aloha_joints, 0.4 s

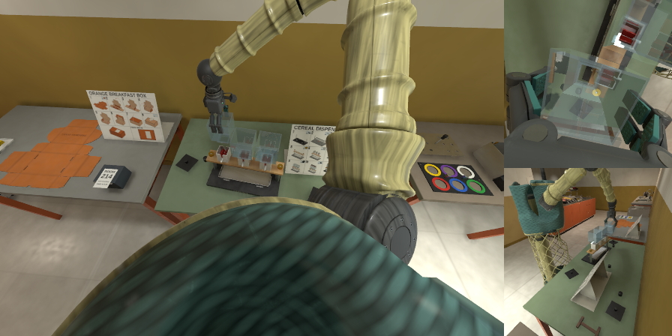R joints 131 38 30 113 -69 -53 4, 686 -259 1091, 1 -2 -100, -72 69 -2, 100. Torso joints 803. Base. Head -34 57. Camera 108 -40 1638, 45 -30 -84, -56 -83 0
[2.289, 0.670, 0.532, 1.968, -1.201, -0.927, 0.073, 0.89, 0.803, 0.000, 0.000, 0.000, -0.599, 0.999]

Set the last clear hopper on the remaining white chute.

[2.315, 0.632, 0.515, 2.064, -1.212, -0.876, 0.225, 0.86, 0.803, 0.000, 0.000, 0.000, -0.597, 0.999]
